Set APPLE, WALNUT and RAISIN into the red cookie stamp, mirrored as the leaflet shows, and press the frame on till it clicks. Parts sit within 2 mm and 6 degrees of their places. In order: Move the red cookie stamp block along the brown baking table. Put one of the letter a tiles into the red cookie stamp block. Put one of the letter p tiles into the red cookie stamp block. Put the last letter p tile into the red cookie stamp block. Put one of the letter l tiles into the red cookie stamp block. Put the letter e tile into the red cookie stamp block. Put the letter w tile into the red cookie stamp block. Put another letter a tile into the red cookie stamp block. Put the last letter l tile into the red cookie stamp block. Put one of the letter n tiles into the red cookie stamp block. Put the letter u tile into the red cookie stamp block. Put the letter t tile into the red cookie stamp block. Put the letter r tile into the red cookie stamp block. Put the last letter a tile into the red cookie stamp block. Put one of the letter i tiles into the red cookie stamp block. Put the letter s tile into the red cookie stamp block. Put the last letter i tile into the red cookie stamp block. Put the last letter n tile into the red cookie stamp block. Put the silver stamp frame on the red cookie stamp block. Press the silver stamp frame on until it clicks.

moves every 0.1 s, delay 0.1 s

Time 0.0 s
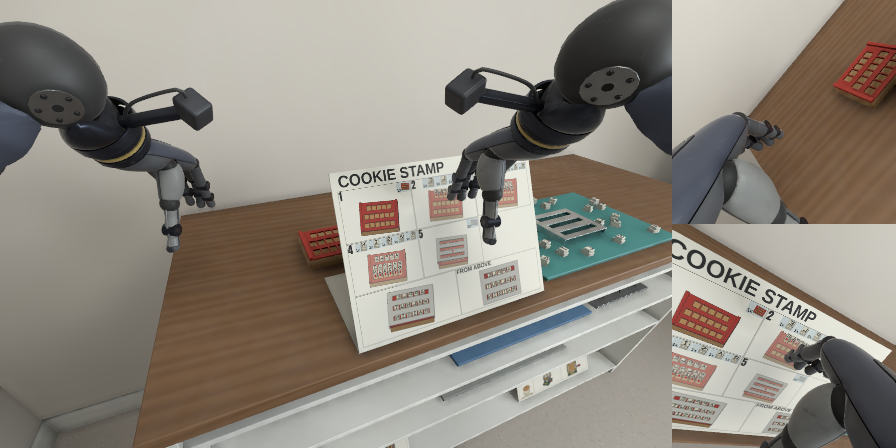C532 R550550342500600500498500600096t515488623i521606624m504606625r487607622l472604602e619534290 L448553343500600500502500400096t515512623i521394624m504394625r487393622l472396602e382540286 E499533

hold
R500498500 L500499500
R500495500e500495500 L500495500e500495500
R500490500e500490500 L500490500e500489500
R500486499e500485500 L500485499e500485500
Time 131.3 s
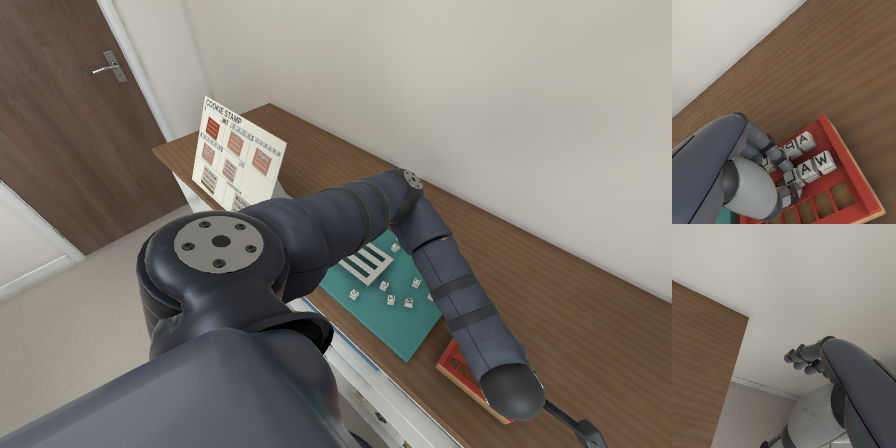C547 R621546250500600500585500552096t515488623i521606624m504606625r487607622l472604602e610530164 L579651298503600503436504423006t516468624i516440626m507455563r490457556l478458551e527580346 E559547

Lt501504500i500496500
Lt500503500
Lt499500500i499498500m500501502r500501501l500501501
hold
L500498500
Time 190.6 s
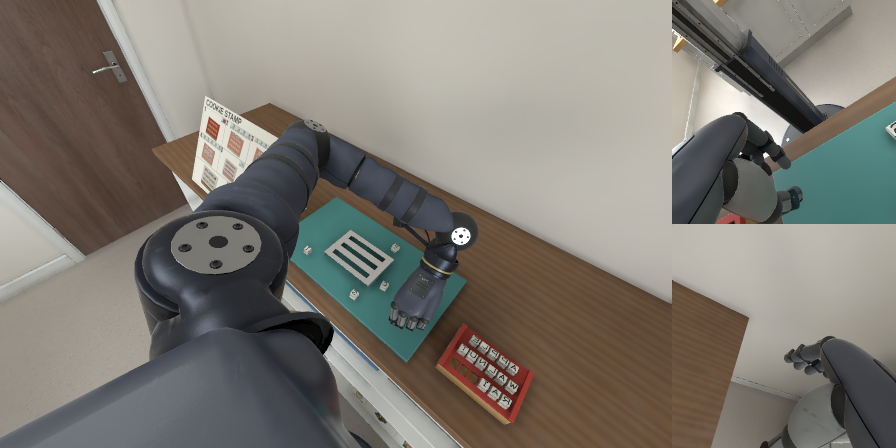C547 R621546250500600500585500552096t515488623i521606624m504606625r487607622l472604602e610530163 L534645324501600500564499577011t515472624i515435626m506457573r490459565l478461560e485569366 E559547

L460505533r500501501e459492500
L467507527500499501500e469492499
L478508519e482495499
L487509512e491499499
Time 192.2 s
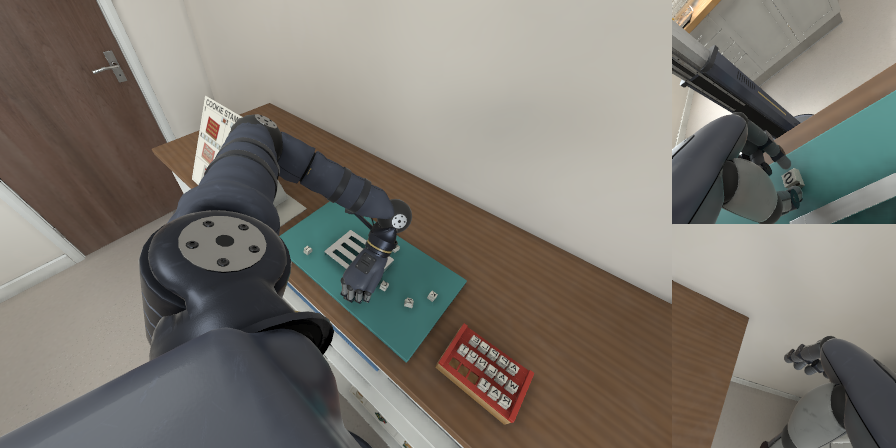C547 R621546250500600500585500552096t515488623i521606624m504606625r487607622l472604602e610530164 L512655342500600500564500577011t515472624i515436626m506457574r490460566l478461560e466567366 E559547

hold
Lt500496500i500505500
Lt500495500i500506500
Lt500495500i500506500
Lt500498499i500503499
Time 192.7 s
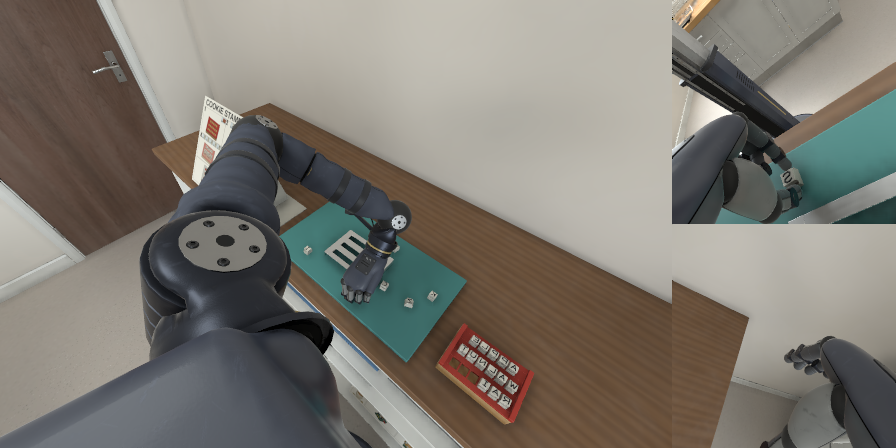C547 R621545250500600500585500552096t515488623i521606624m504606625r487607622l472604602e610530164 L512656342500600500564500577008t515470625i515438626m506457574r490460566l478461560e466568366 E559547

Lt501493498i502508497m500500499r500500499l501500499
Lm500500497r500500497l501500497
Lt501491498i501508498
Lm500500497r500500497
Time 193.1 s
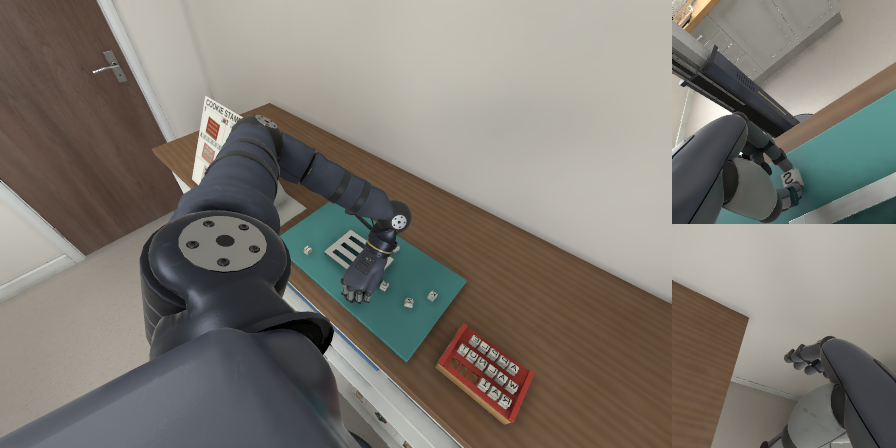C547 R621546250500600500585500552096t515488623i521606624m504606625r487607622l472604602e610530164 L512656342500600500564500577006t515469624i516440625m506456573r490460565l479461559e466568366 E559547

Lm500500497r500499498l500499498
Lm500500497r500499498
hold
L500499500
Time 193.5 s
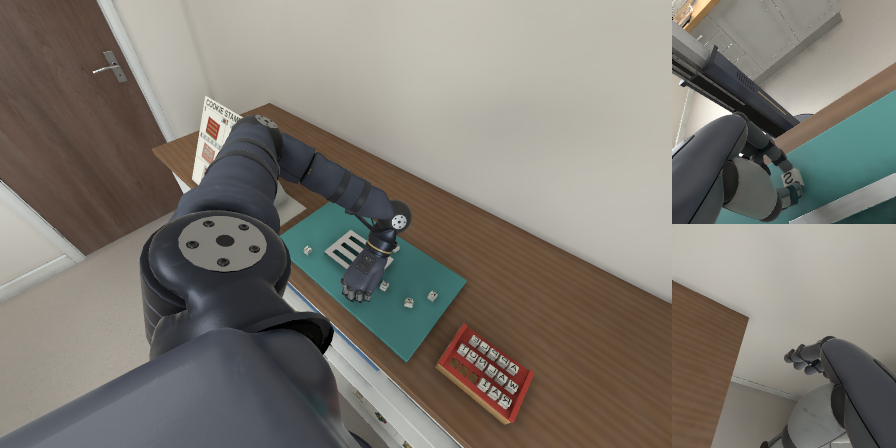C547 R621546250500600500585500552096t515488623i521606624m504606625r487607622l472604602e610530164 L513656342500600500564500577005t515468624i516441626m507456569r490459562l479460556e466567366 E559547

L500491500
L500482500
L503480498499500501500t500491498i501508498m500500499r500499499l500500499
L507483495497501502500t501490497i502509497m500500498r500499498l500499498
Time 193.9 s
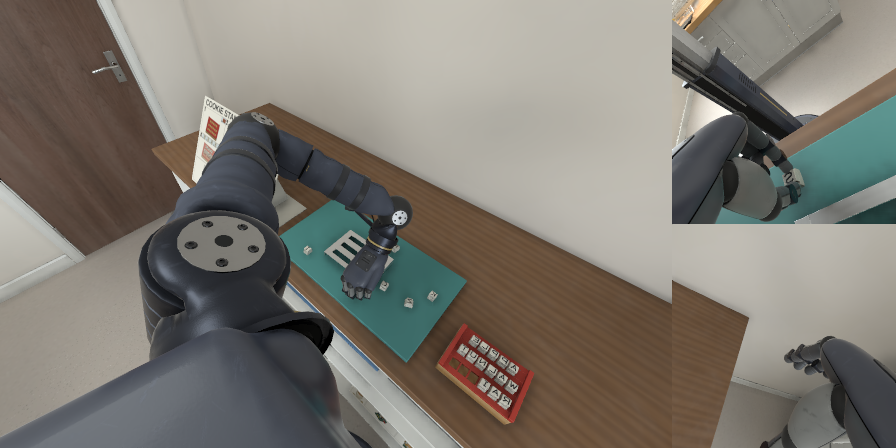C547 R621546250500600500585500552096t515488623i521606624m504606625r487607622l472604602e610530163 L512652342500600500564500577003t515467624i516442625m507456568r490459561l479460555e464566366 E559547

L516485487t501489497i502511497m500499498
L526486479499500501500t502488497i502512496m500499498r500499497l500499498
L536489471t502487496i502513495m500499498e536502502
L542493465
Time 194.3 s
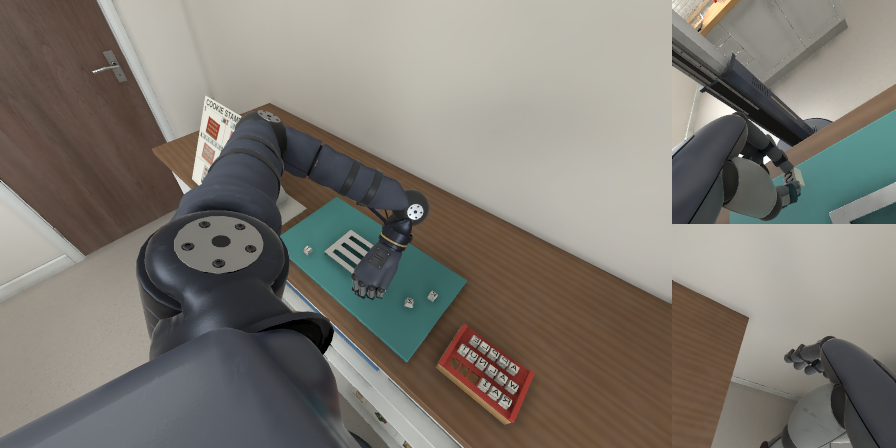C547 R621545250500600500585500552096t515488623i521606624m504606625r487607622l472604602e611530163 L519644336498600497565503576003t515466624i516442626m507456566r490458559l478459553e470566367 E559547

L544495462500501500500m500500498r499499498l500500498
L544497462
L543499463
L543500463e549507485
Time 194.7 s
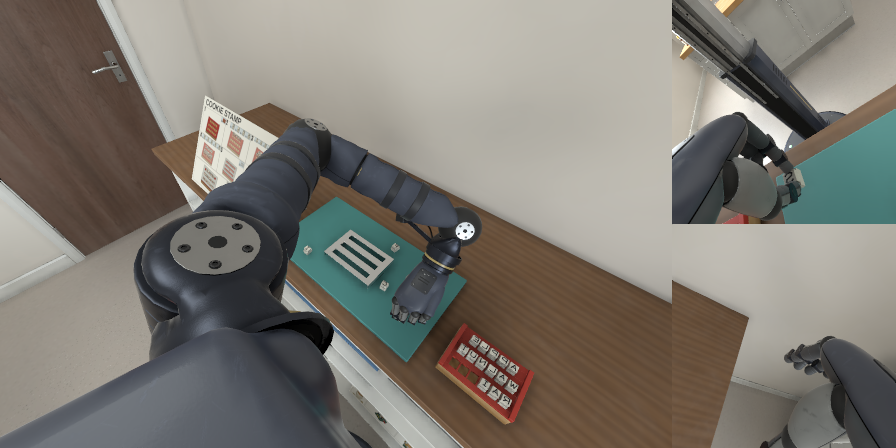C547 R621545250500600500585500552096t515488623i521606624m504606625r487607622l472604602e610530164 L539642320497600497565504576003t515466624i517443625m507455564r490457556l478459551e491570365 E559547

L544500463500501500500e551507480
L544501463e550507476
L538503467e542507476
L531504473e532507478
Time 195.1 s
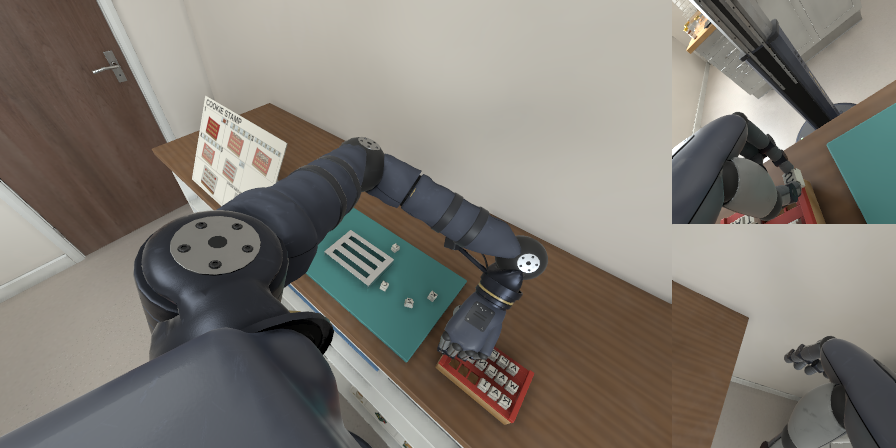C547 R621546250500600500585500552096t515488623i521606624m504606625r487607622l472604602e610530164 L558642304497600497566504575003t515467624i517443625m507455564r489457556l478459551e514573357 E559547

L522506481e522506483
L514506489
L507505495499501499500
L502503498
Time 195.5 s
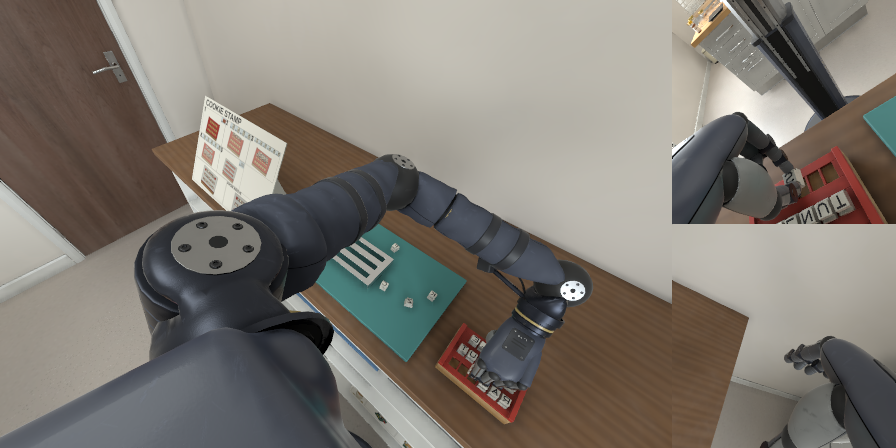C547 R621546250500600500585500552096t515488623i521606624m504606625r487607622l472604602e610530164 L569645295497600497566504575003t515467624i517443625m507455564r489457556l478459551e525576349 E559547

L500501500500500499500
hold
hold
hold
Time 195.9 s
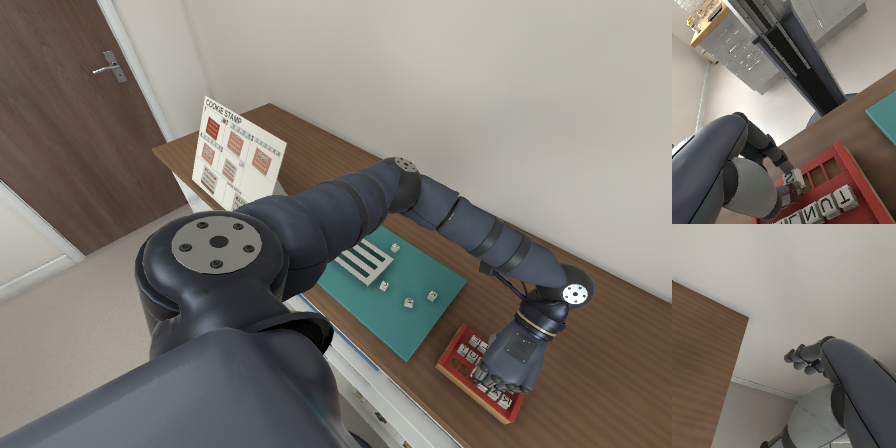C547 R621545250500600500585500552096t515488623i521606624m504606625r487607622l472604602e610530164 L570645294498600497566504575003t515467624i517443625m507455564r489457556l478459551e525577348 E559547

L500505500500499500500
L500509499
L500509499500499500500
L500507500i501511496m500500499
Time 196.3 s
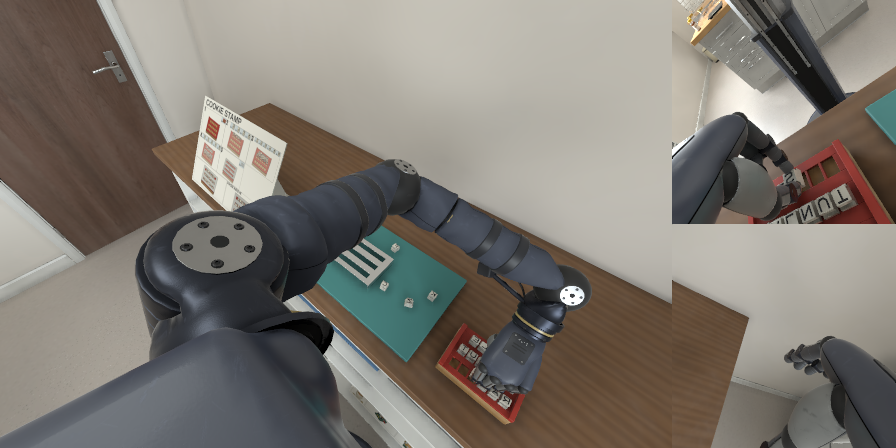C547 R621545250500600500585500552096t515488623i521606624m504606625r487607622l472604602e610530164 L570647294498600497566504575003t515467624i517443625m507455564r489457556l478459551e525578348 E559547

L500506500
L500504500
L500504500
L500504500
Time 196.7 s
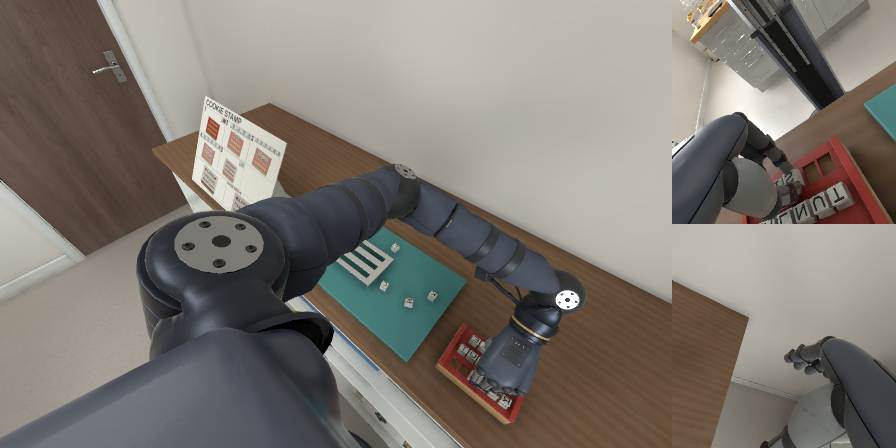C547 R621545250500600500585500552096t515488623i521606624m504606625r487607622l472604602e610530164 L570650294498600497565504576003t515467624i516443625m507455563r489457556l478459551e525579347 E559547

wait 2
Lt501493498i501506498
Lt500499500i500501500
Lt500502500i500499500
Lt500503500i500497500
Lt500504500i499496500
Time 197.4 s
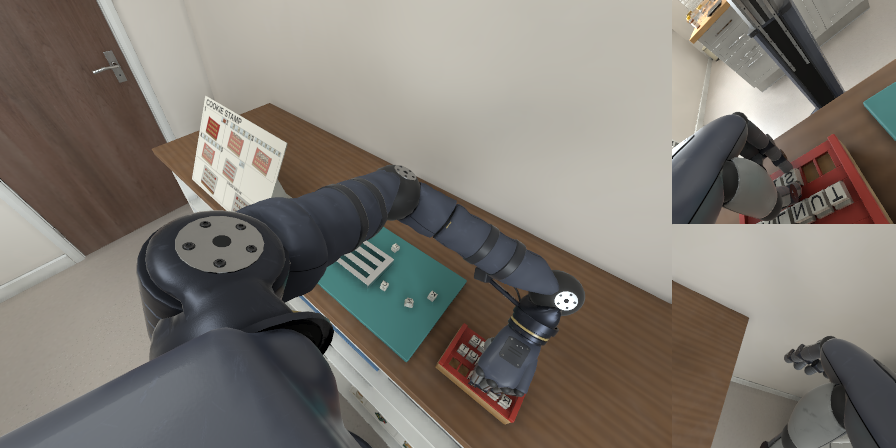C547 R621545250500600500585500552096t515488623i521606624m504606625r487607622l472604602e610530164 L570651294498600497565504576005t515468625i516441625m507455563r489457556l478459551e525580347 E559547

Lt500504500i499496500
Li499497500
Lt500503500
Lt500503500
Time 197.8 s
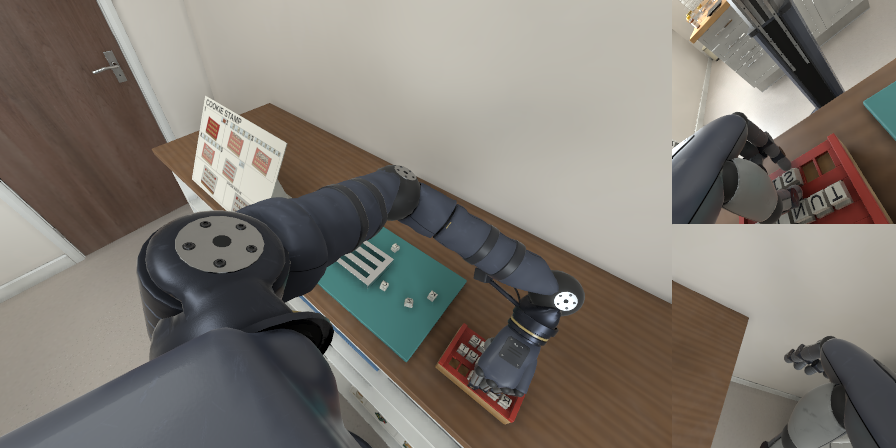C547 R621546250500600500585500552096t515488623i521606624m504606625r487607622l472604602e610530164 L570651294498600497565504576010t515471624i515437625m507455563r489457556l478459551e525580347 E559547

hold
L499495500501500500500
L499486500503500498500
L497483503503499498500t500499500i500499500m500501503r500502502l500501501
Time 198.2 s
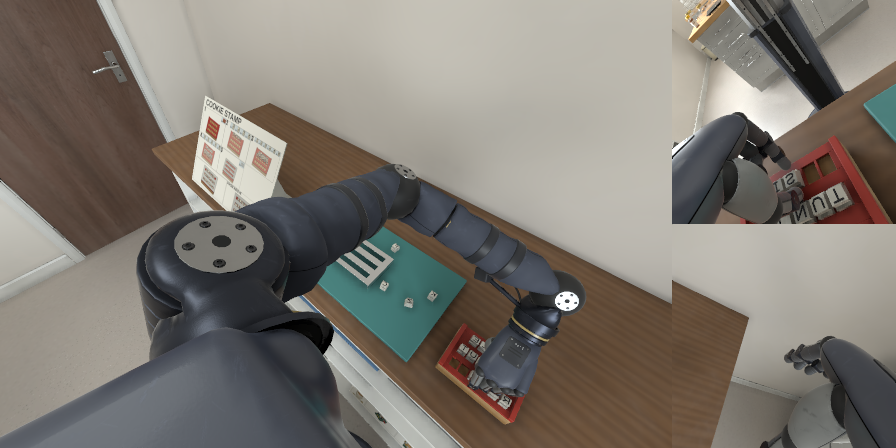C547 R621546250500600500585500552096t515488623i521606624m504606625r487607622l472604602e610530164 L570649294498600498565503576012t515473624i515437625m507455563r489457556l478459551e525579347 E559547

L492489508501498499500m500501504r500501503l500501503
L484495515500497500500t500498500m500503506r500502507l501503504e482493515
L476497524500496500500m500500507l501501506e473492520
L469497532500496500500r500501503l501500504e462492524
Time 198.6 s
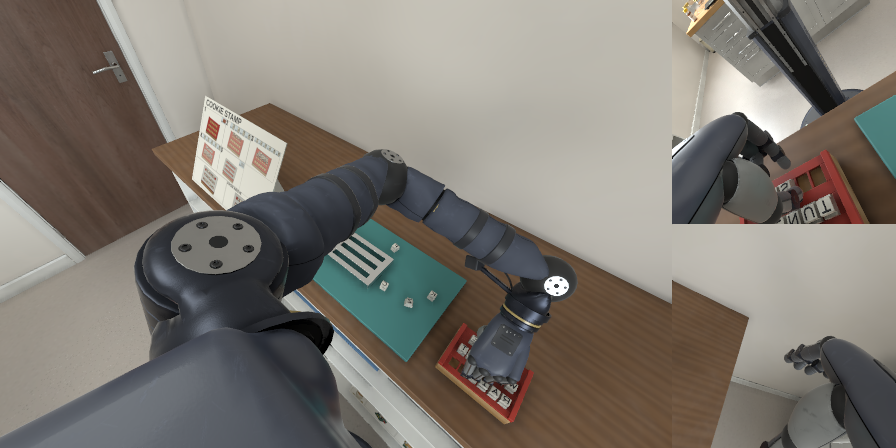C547 R621546250500600500585500552096t515488623i521606624m504606625r487607622l472604602e610530164 L565645299500600500563500578010t515472624i515435625m507458568r490459561l478461554e520575352 E559547

L462498539500496500500m499499503r500500502l501500503e453492525
L457499542500496500500m499500502r500500502e448491523
L456499542m500500502l500500502e449491518
L457499542500499501500m500500502r500500502e449489514
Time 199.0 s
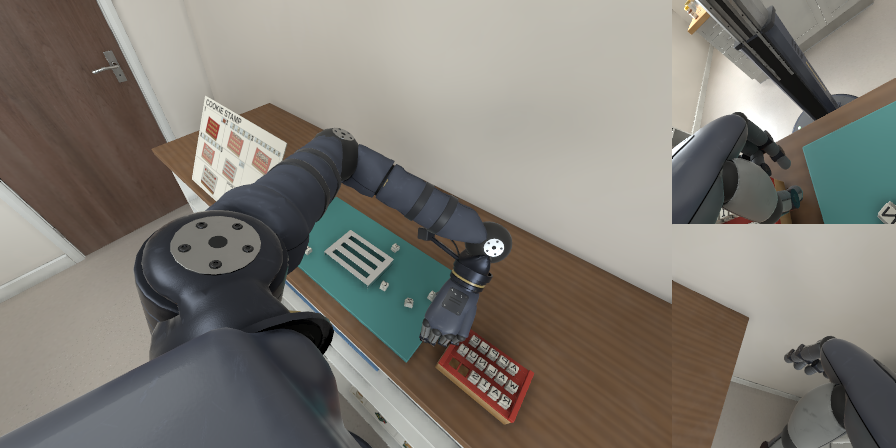C547 R621545250500600500585500552096t515488623i521606624m504606625r487607622l472604602e610530163 L547644316501600500558499582010t515471624i515435625m506457572r490459564l479461558e500571363 E559547

L457500542l500500501e452490509
L457500542e452488506
L457501542500501500500
L456501542500502500500
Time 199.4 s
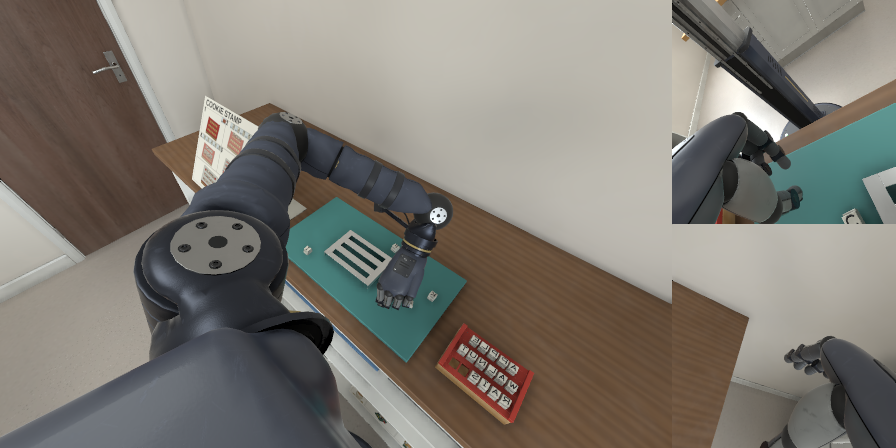C547 R621546250500600500585500552096t515488623i521606624m504606625r487607622l472604602e610530163 L528644335501600500557500582010t515471624i515435625m506457574r490459566l478461560e478567367 E559547

L456501541500503501500
L456501541500503501500
L455502540500503501500
L455503540501503501500
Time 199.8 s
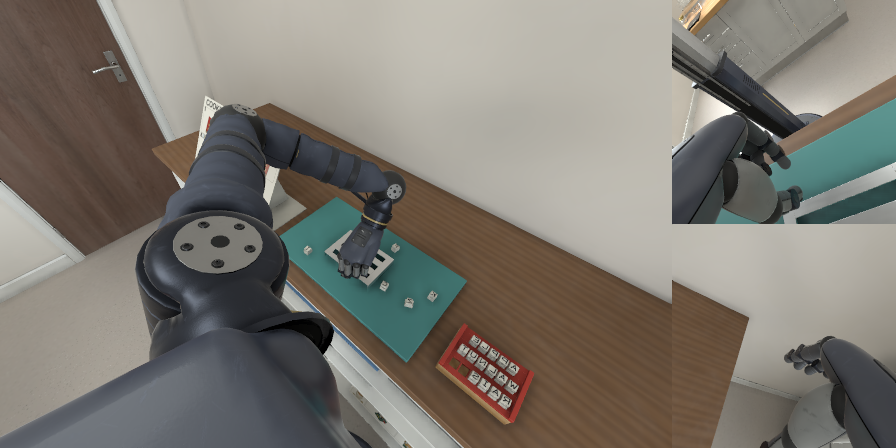C547 R621546250500600500585500552096t515488623i521606624m504606625r487607622l472604602e610530163 L508645354501600499561500580010t515471624i515435625m506457574r490459566l478461560e459563366 E559547

L455503540501503500500
L458504536500503500500
L464506531500503501500
L472507524501502501500
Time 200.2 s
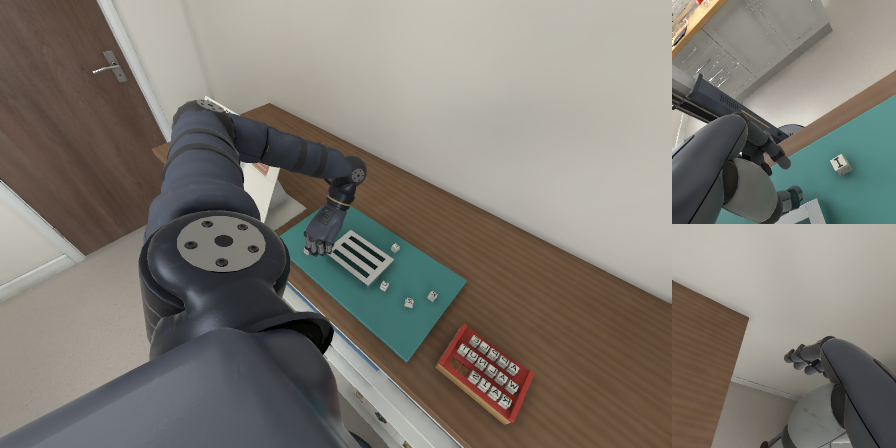C547 R621545250500600500585500552096t515488623i521606624m504606625r487607622l472604602e611530164 L489647370501600499564500577010t515471624i515435625m506457574r490459566l478461560e447559362 E559547

L481507515
L489506509501501500500
L496504504
L499503501
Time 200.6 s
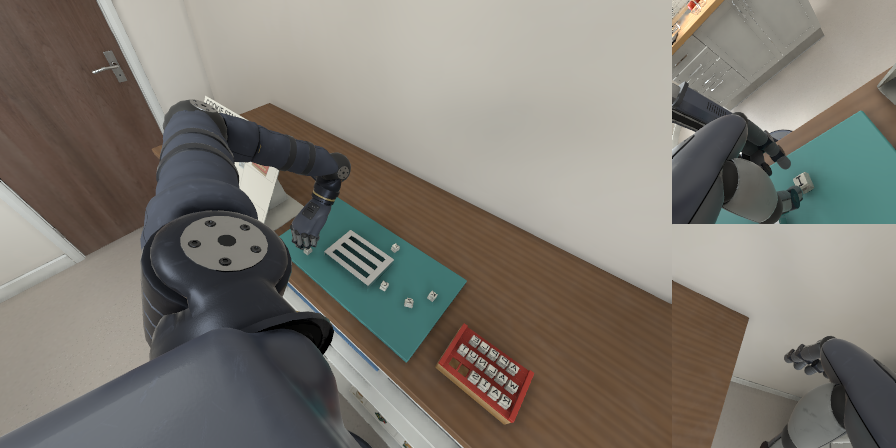C547 R621546250500600500585500552096t515488623i521606624m504606625r487607622l472604602e610530163 L481649377500600500566500575010t515471624i515435625m506457574r490459566l478461560e444559361 E559547

hold
hold
hold
L501504499
L500509499
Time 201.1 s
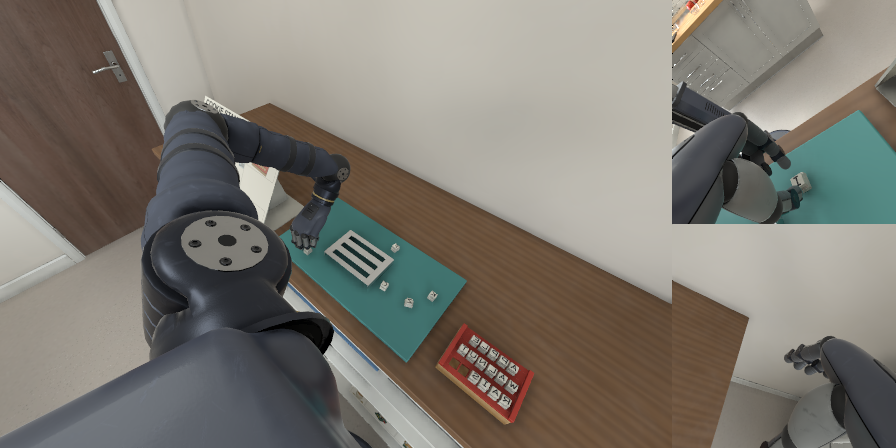C547 R621546250500600500585500552096t515488623i521606624m504606625r487607622l472604602e610530163 L481650377500600500566500575010t515471624i515435625m506457574r490459566l478461560e444559361 E559547

L500511499
L500510500
L500508500
L500505500
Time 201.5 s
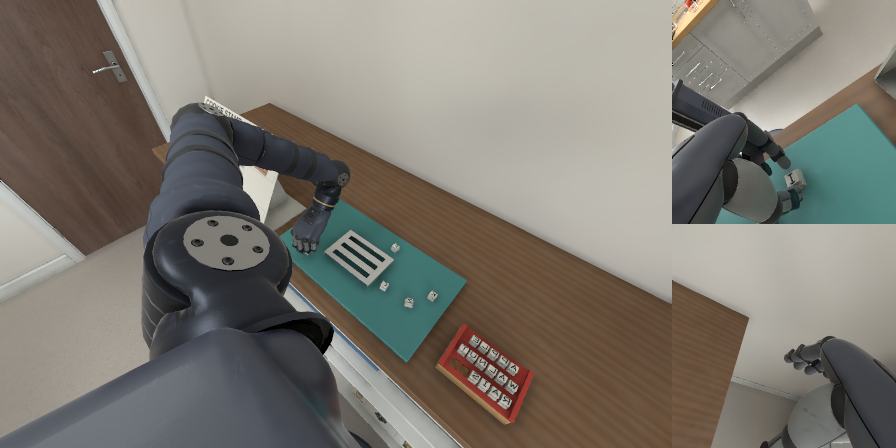C547 R621546250500600500585500552096t515488623i521606624m504606625r487607622l472604602e610530163 L481654376500600500566500575010t515471624i515435625m506457574r490459566l478461560e446561362 E559547

hold
hold
Lt500496500i500504500
Li501505500
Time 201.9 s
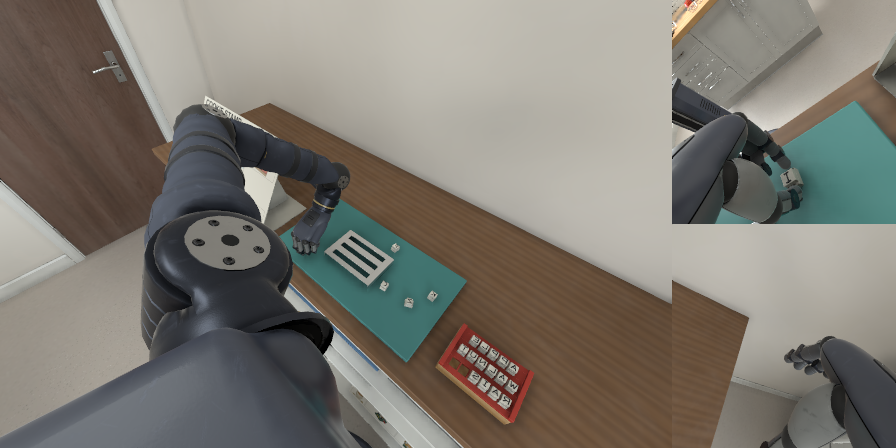C547 R621546250500600500585500552096t515488623i521606624m504606625r487607622l472604602e610530164 L481656376500600500566500575010t515471624i515436625m506457574r490459566l478461560e446561362 E559547

Lt500496500
Lt499500500i500501500
Lt500495498i500505498
Lt501493498i501508498m500500498r500500498l501499498
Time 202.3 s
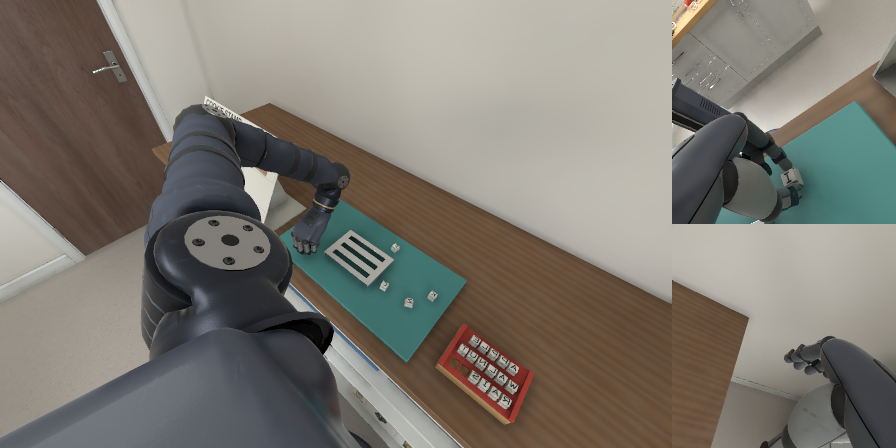C547 R621546250500600500585500552096t515488623i521606624m504606625r487607622l472604602e610530164 L481656376500600500566499575007t515469624i516438626m506457574r490459566l478461560e446561362 E559547

Lm500500497r500500497
Lm500500497l501500497
Lt500494499m500500497r500500497l500500498
Lt500493498i500506498m500500497r500500497l500500498
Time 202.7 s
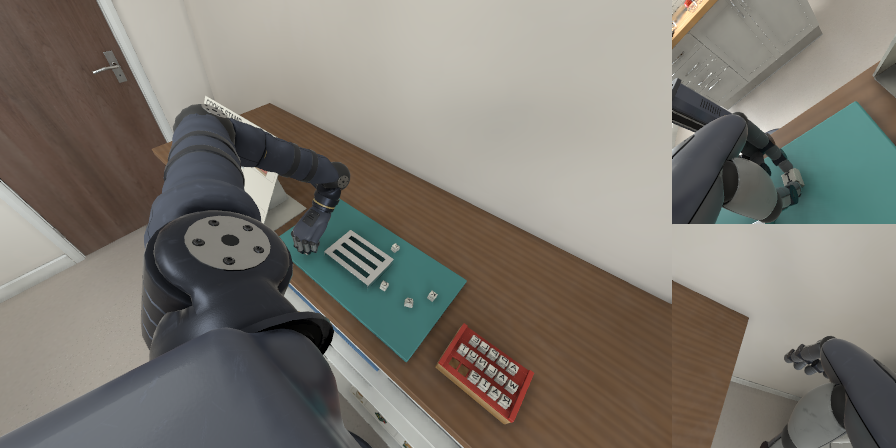C547 R621546250500600500585500552096t515488623i521606624m504606625r487607622l472604602e610530164 L481655376500600500566500575003t516467624i516441625m506457571r490459563l479461557e446561362 E559547

Lt501491498i501507498m500500497l500499498
L500499500t501490497i501509497m500500497r500499497l500499498
L500491500
L501482500t502488496i502511496m500500497r500499498l500499498
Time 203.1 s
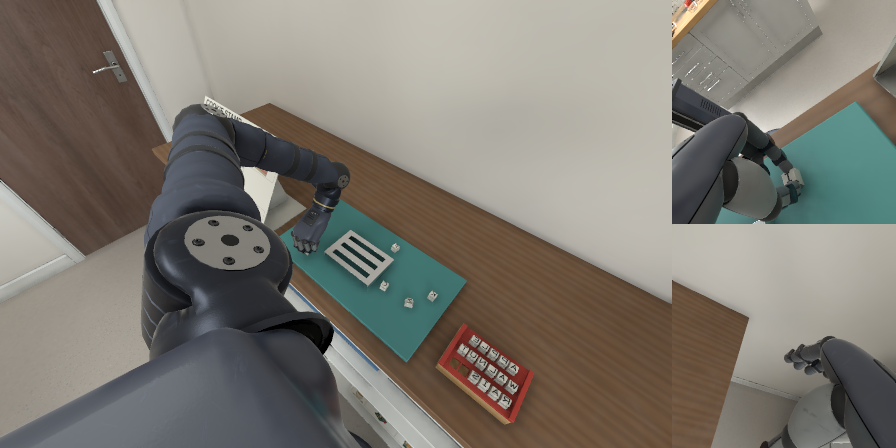C547 R621546250500600500585500552096t515488623i521606624m504606625r487607622l472604602e610530163 L481655376500600500566500575003t515466624i516441625m506457567r490459560l478460554e446561362 E559547

L503481497498500502500i502512496r500499498l500499498
L507484492497500503500
L517487485498500502500t501488497m500499498r500499498l500499498
L527488477e510498505
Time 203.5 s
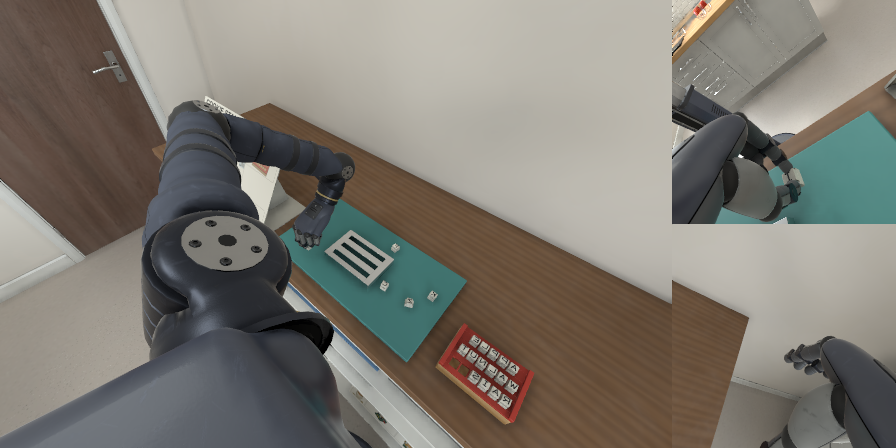C547 R621545250500600500585500552096t515488623i521606624m504606625r487607622l472604602e611530164 L483647374498600498566503575002t516466624i516442625m507457565r490458558l478458552e445559362 E559547

L535490468
L541492462
L542495459
L542497460499500500500
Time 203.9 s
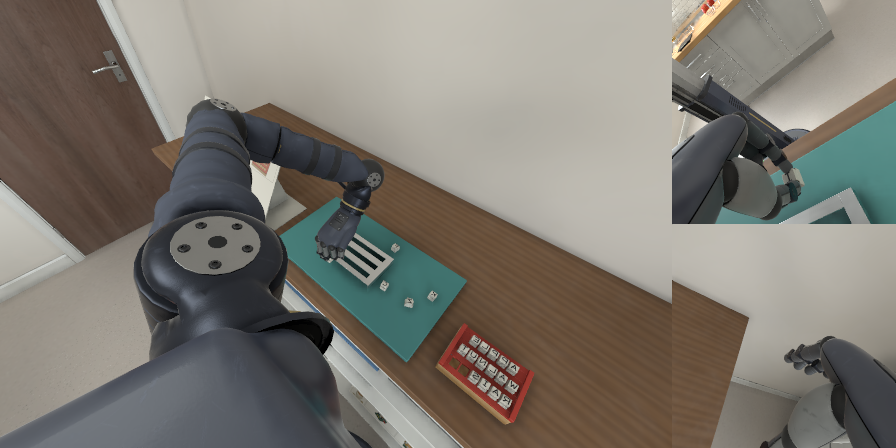C547 R621545250500600500585500552096t515488623i521606624m504606625r487607622l472604602e610530164 L500643359497600498566503575002t516466624i516442625m507455563r490457556l478458551e451560364 E559547

L542498460
L543498461
L543498460e541506504
L543499459500501500500
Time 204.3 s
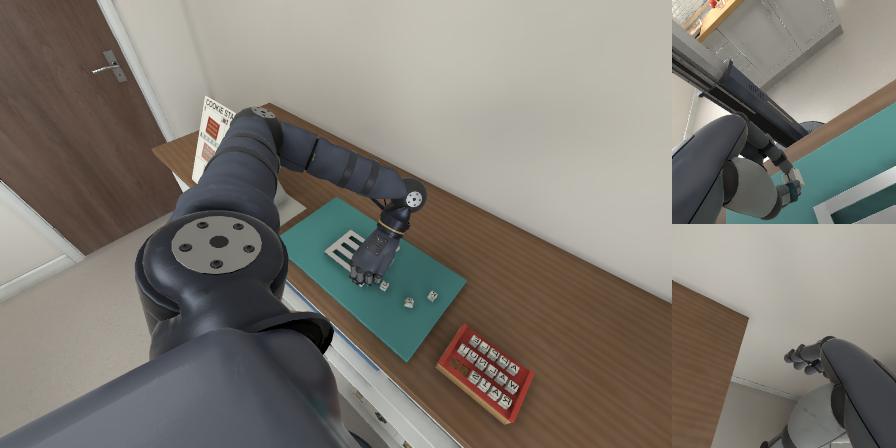C547 R621545250500600500585500552096t515488623i521606624m504606625r487607622l472604602e610530163 L519642341497600497566504575002t516466624i516442625m507455563r490457556l478458551e466564367 E559547

L543499460
L543500460
L543501460499500499500
L542501460e549508487
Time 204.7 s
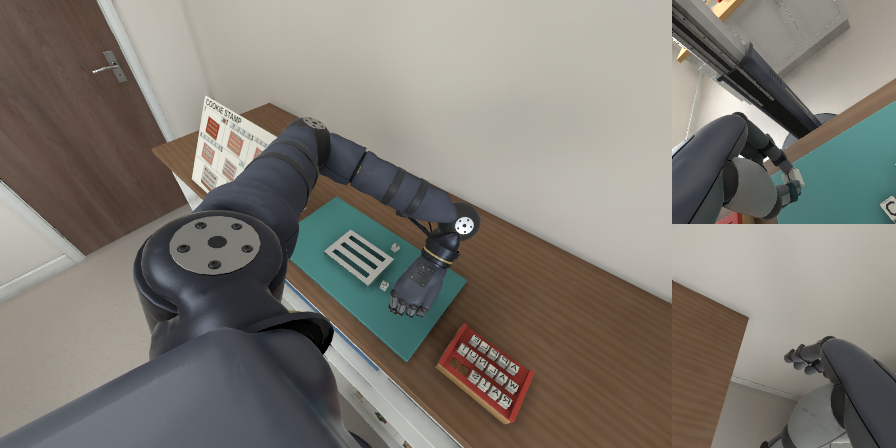C547 R621545250500600500585500552096t515488623i521606624m504606625r487607622l472604602e610530164 L538642324497600498567504574002t516466624i516442625m507455563r490457556l478458551e488568366 E559547

L542501460e550507483
L542502461e547508480
L537503465
L531504471500501499500
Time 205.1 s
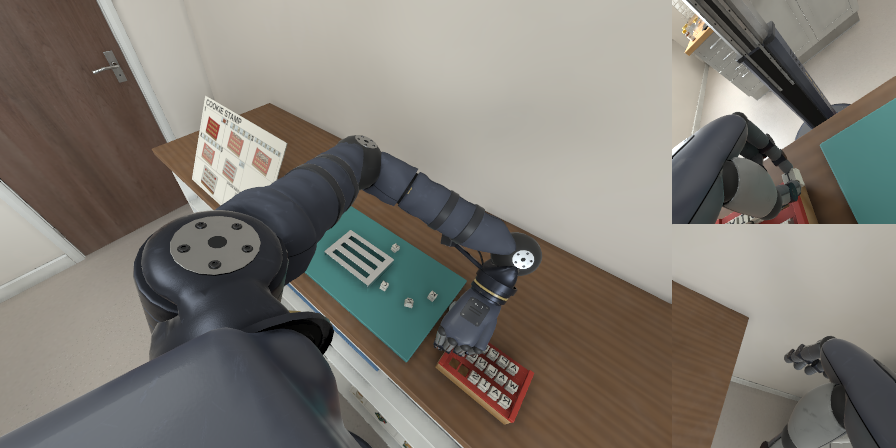C547 R621546250500600500585500552096t515488623i521606624m504606625r487607622l472604602e610530164 L557643306497600497567504574002t516466624i516442625m507455563r490457556l478458551e510573359 E559547

L521505480
L513504487
L507503494
L503503498
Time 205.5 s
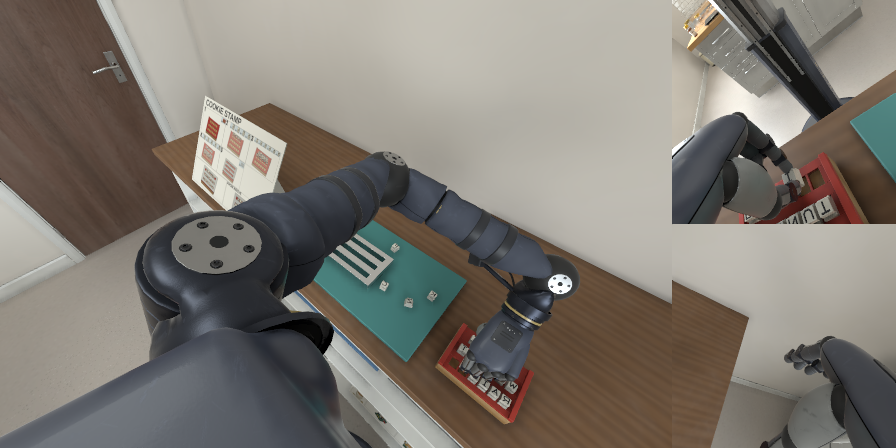C547 R621546250500600500585500552096t515488623i521606624m504606625r487607622l472604602e610530164 L566645298497600497567504574002t516466624i516442625m507455563r490457556l478458551e521576352 E559547

hold
hold
hold
L499504500
L499508500500501500500
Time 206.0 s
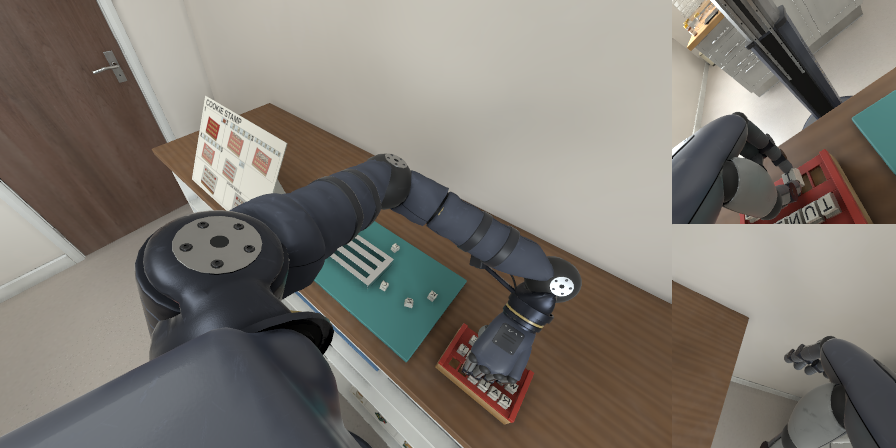C547 R621546250500600500585500552096t515488623i521606624m504606625r487607622l472604602e610530164 L566645298497600497567504574002t516466624i516442625m507455563r490457556l478458551e522577351 E559547

L500509500
L500507500
L500506500
L500504500
